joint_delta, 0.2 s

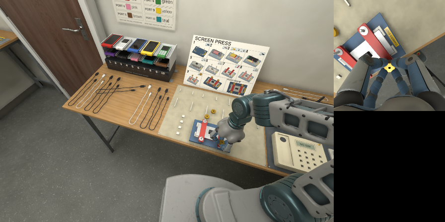R joints 76 -103 -1 135 0 46 -152, 336 -40 67, 0 0 -100, -100 1 0, 19, tips 0 -18 157, 19 0 157, 0 20 157, -19 0 157. Torso joints 529. Base. Camera 13 173 690, 59 8 -80, 13 -99 0

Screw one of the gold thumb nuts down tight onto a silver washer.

R499501509507500484500485t500515493i480500489m499476487r523501487 B500500500
